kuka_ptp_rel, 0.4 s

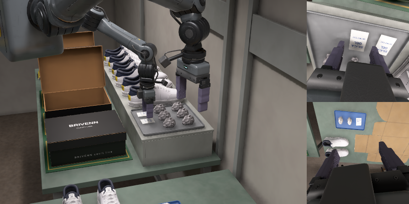R joints 2 117 -13 122 -66 17 122, 331 -489 522, 0 0 -100, 0 -100 0, 94. L joints 67 9 -106 53 -61 -6 -60, 527 97 191, 0 0 -100, 26 96 0, 62. Torso joints 769. Base. Camera -319 -1342 1004, 47 78 -42, 85 -52 0

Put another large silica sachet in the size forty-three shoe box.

R: PTP_REL {A1 -0.05, A2 -0.01, A3 0.06, A4 -0.01, A5 0.00, A6 0.00, A7 0.01}
L: PTP_REL {A1 -2.78, A2 -3.09, A3 -1.58, A4 -7.22, A5 2.89, A6 1.72, A7 -3.00}
